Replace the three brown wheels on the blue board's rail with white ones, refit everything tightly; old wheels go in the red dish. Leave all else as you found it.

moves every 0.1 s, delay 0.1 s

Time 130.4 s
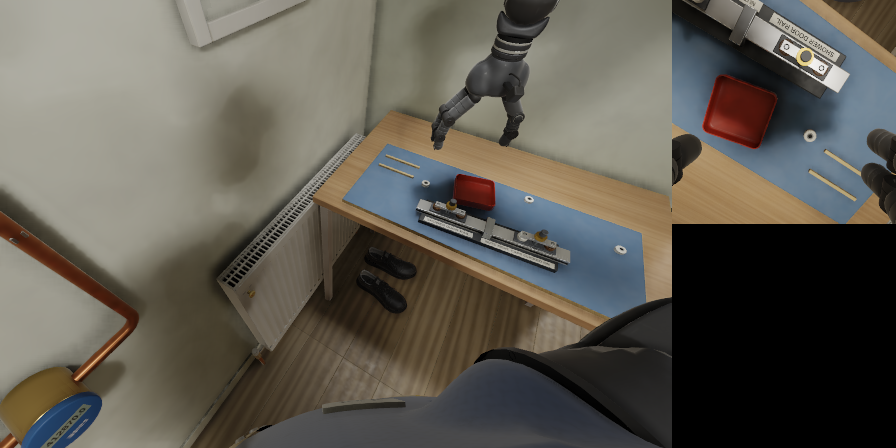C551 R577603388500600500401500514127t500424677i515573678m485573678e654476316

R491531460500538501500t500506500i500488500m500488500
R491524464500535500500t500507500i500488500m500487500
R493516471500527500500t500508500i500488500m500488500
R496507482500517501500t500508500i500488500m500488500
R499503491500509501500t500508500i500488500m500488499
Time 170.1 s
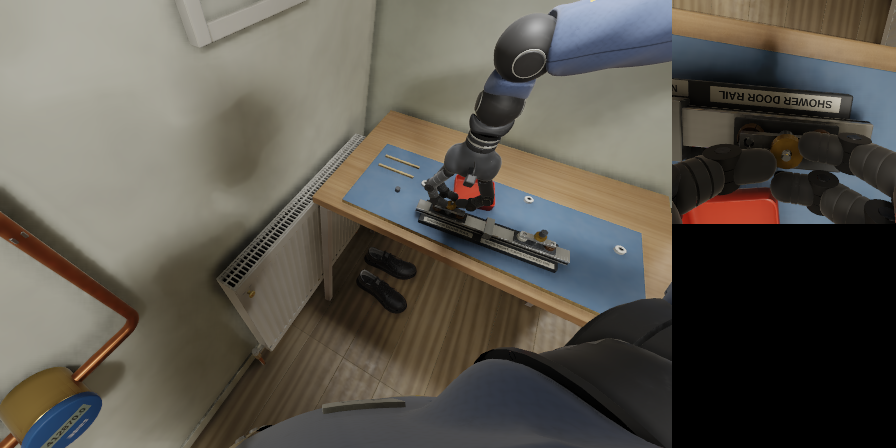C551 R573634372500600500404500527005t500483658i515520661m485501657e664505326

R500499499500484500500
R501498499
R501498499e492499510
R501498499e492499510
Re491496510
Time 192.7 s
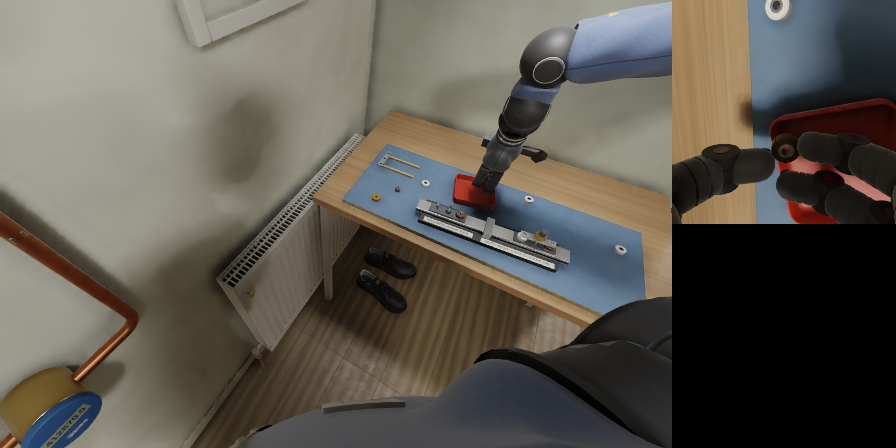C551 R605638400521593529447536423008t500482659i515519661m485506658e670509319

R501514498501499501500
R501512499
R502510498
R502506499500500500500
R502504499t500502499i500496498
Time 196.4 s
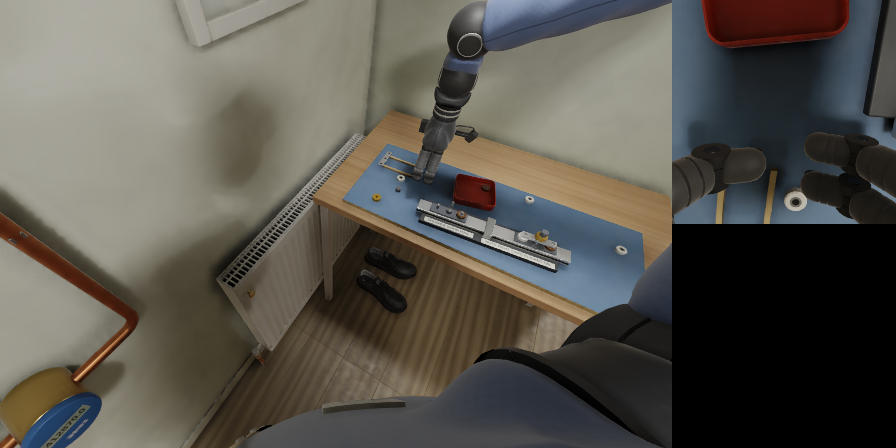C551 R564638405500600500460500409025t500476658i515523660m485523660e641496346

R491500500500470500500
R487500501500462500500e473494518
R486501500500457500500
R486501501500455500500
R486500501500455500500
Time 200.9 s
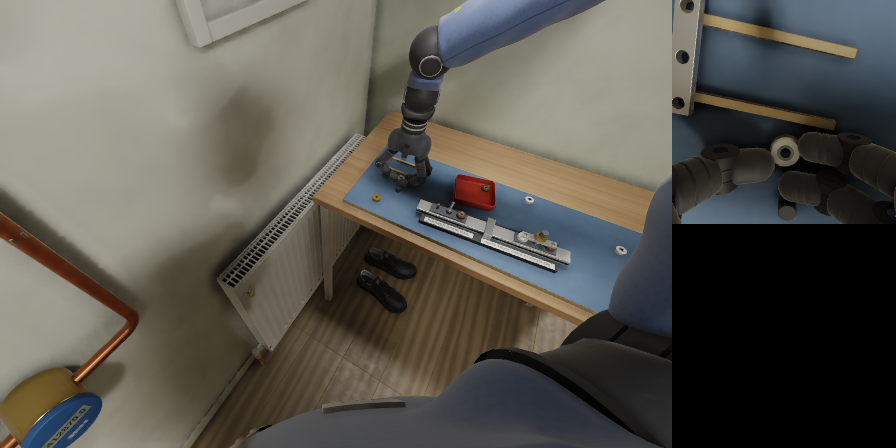C551 R548648407500600500593500462009t500481659i515519660m485507658e623493357

R501492499
R501486499
R503477497500503500500
R504469494500508500500e501491494
R507465487500518500500
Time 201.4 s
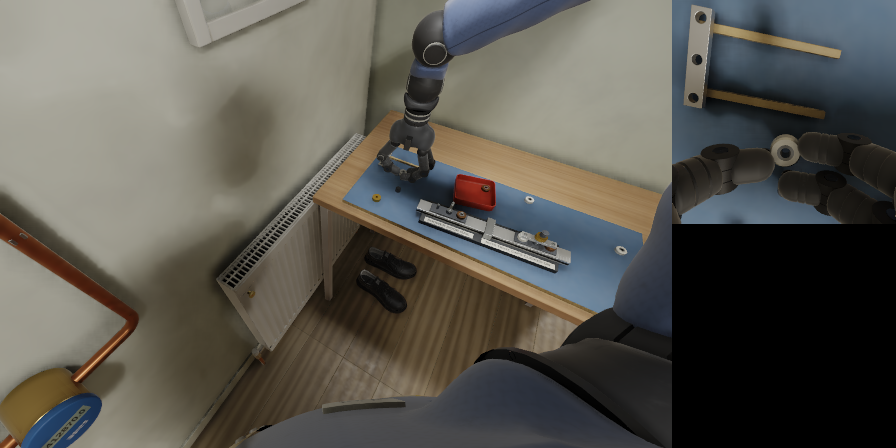C551 R549638406500600500590500457009t500481659i515519660m485507658e626488352

R511467480499528500500
R515473474499537500500
R517482471499543500500
R517492469499545500500e518509491
R517498468499546500500e517513493
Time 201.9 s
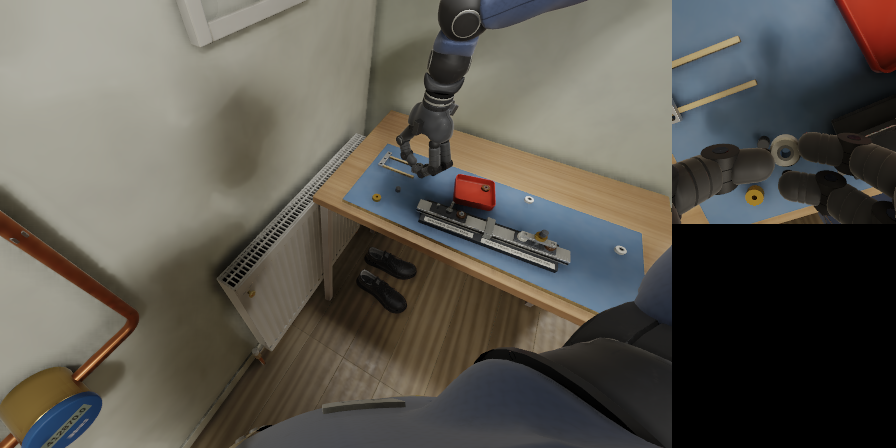C551 R556625391499600500536501407009t500481659i515519660m485507658e641487341

R518501469499545500500e515512494
R518501469499545500500e514510493
R516500470499542500500e512510494
R514501474499536499500e508508497
R510500482499526499500
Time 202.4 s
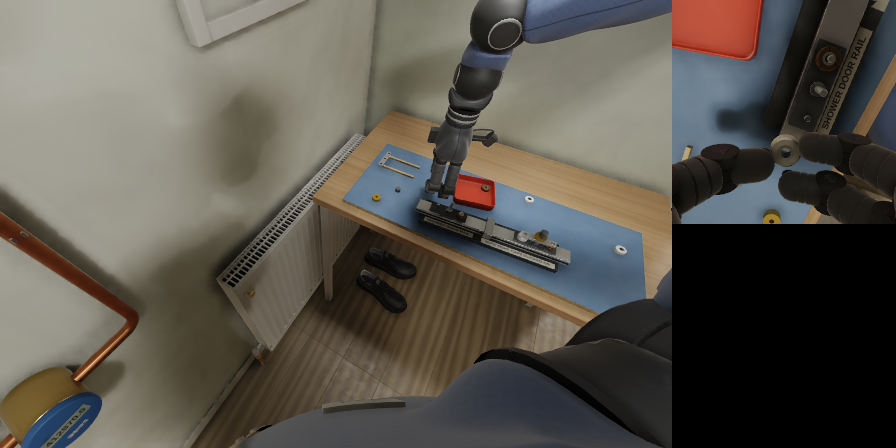C551 R563625378500600500469500405009t500481659i515519660m485507658e655494331

R507501489499517500500
R504501494499508500500
hold
hold
hold
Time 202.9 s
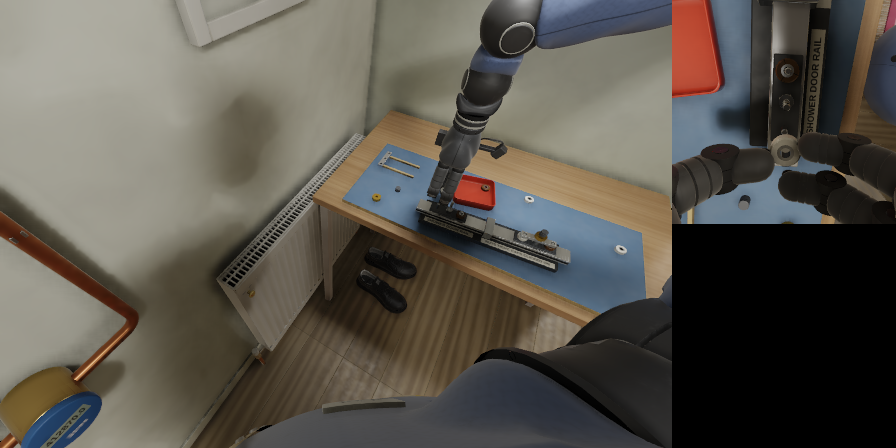C551 R564625375500600499454499411009t500481659i515519660m485507658e657495330

R501508500
R501517500
R501523499
R501524499
R502522499501500500500
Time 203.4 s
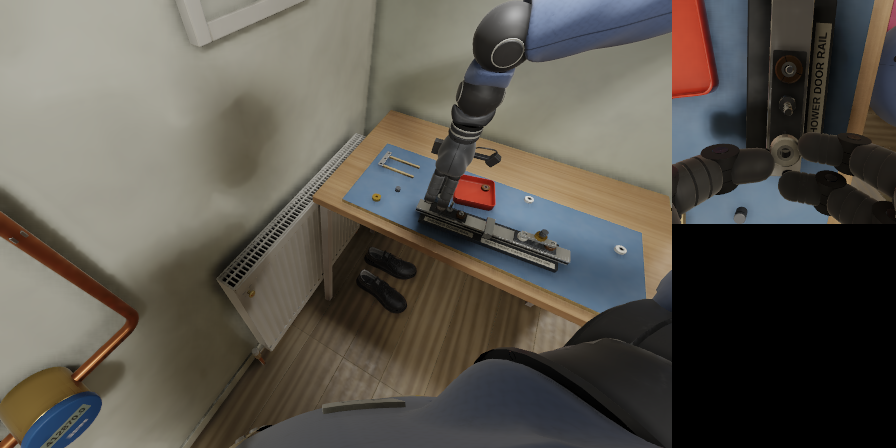C551 R564634375500600499454499411009t500481659i515519660m485507658e655498334

R501517499
R501511499
R502506499
hold
R501501499
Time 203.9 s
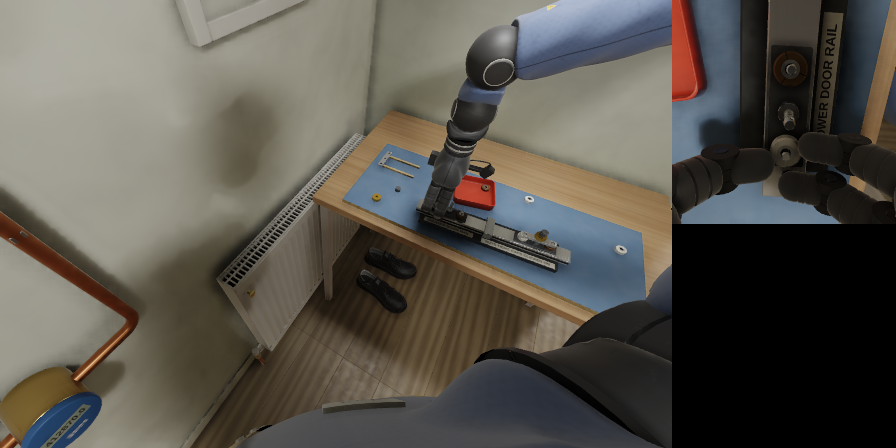C551 R564639375500600500454500411009t500482659i515519660m485507658e654500336

hold
hold
Ri500496499
Rt500501500i500499500
Rt500499500i500501500m500501500
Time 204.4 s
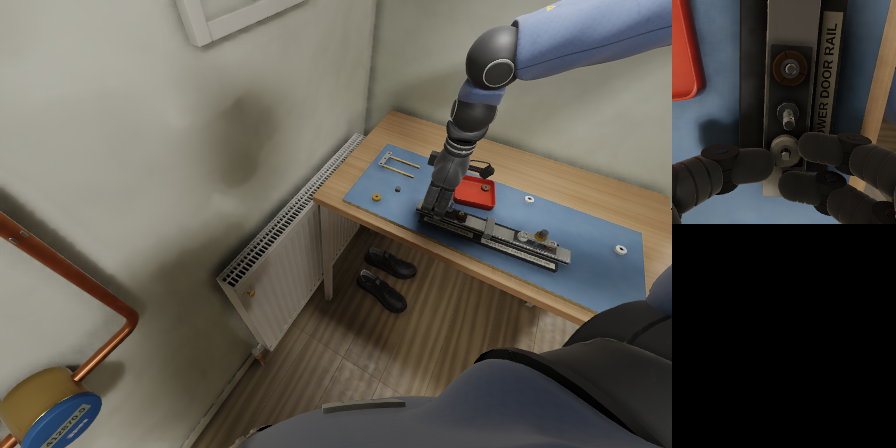C551 R564639375500600500454500411009t500481659i515519661m485507658e654500336

Rt500497500i500502500m500503500
Rt500496500i500503500m500504500
Rt500495499i500504499m500505500
Rt500496500i500504500m500513501
Ri500501500
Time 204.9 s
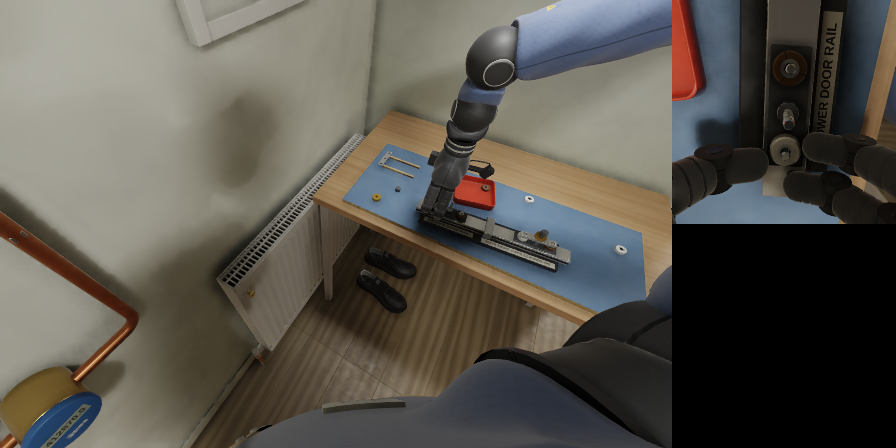C551 R564639375500600500454500411020t500476658i515524660m485514659e654500336

Rm500509501
Rm500504501
R502500499
R502496499
R502489499m500501500e493495505
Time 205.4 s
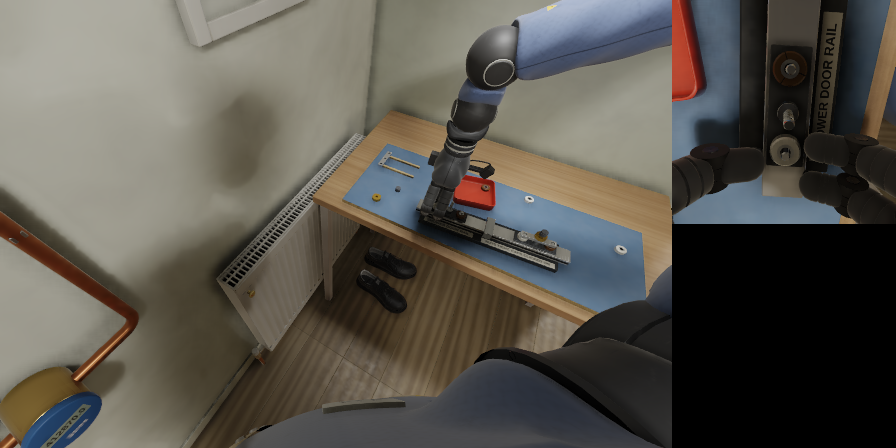C551 R564638375500600500454500411026t500475659i515523660m485522660e654500335

R501479500e494492502
R501473500500499500500
R502475499500496500500
R504481498500491500500
R506490497500479500500
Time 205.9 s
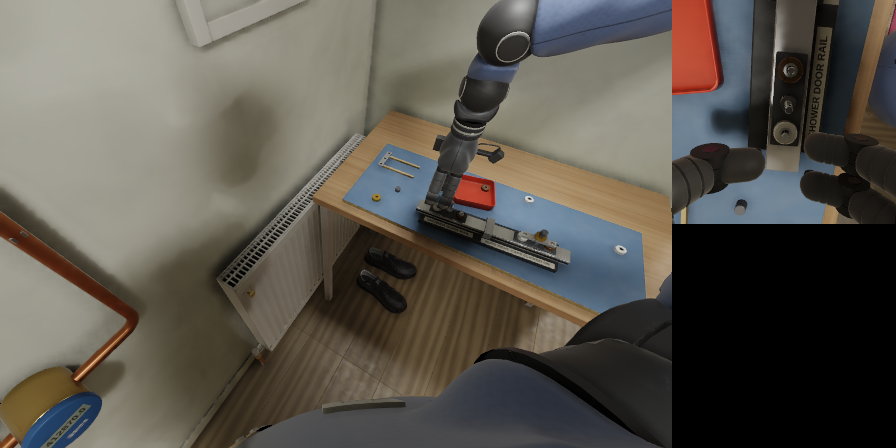C551 R565626375500600500460500408026t500475659i515523660m485523660e657496330

R508497496500468500500
R510501494500460499500e496498504
R511501493500455499500
R512501493500452500500
R512500494500452500500
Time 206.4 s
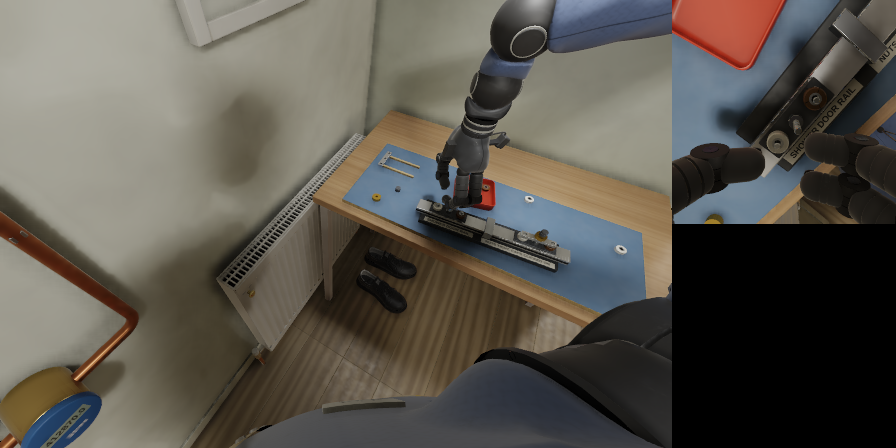C551 R570626372500600500541500409026t500475659i515523660m485523660e661496325

R512501493500452499500e498499503
R511500494500453499500
R511501494500453500500
R512500494500452500500
R512500493500453500500e499499501
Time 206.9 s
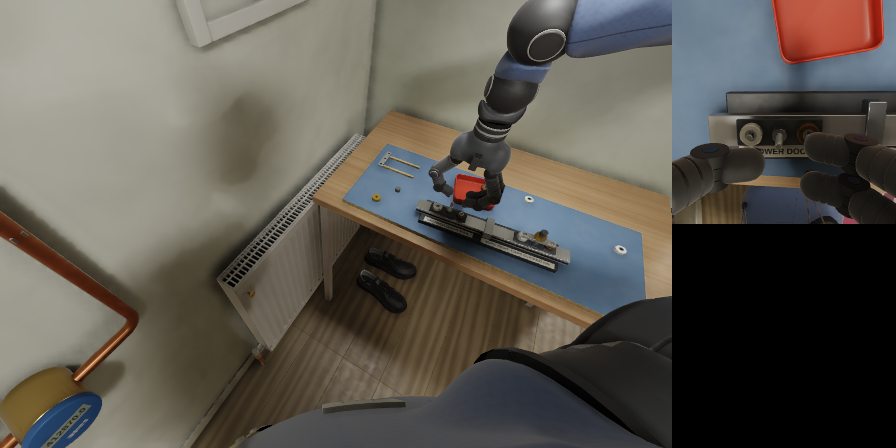C551 R575626369500600500596500473026t500475659i515523660m485523660e666498320

R512500493500453500500e499500501
R511501494500453500500e498499502
R511501494500456499500e497497503
R509500495500464499500
R507500496500474500500
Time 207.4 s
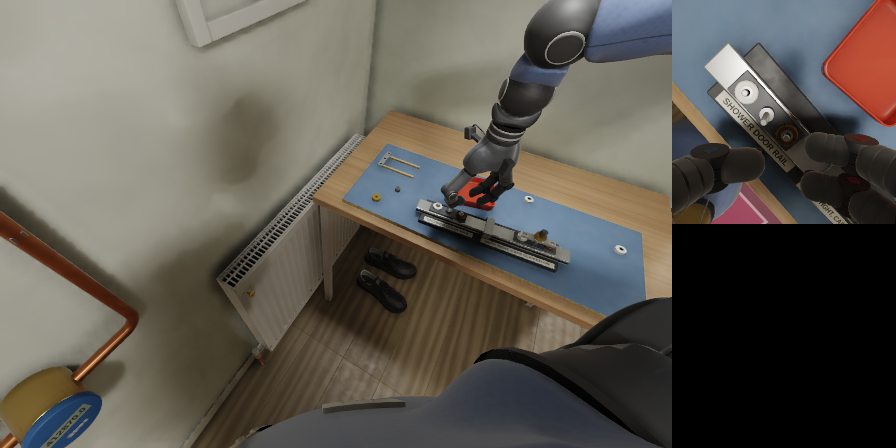C551 R579626366500600500590500543026t500475659i515523660m485523660e670501315

R505500497500486500500
hold
R502501499
R501501499500500500500
hold
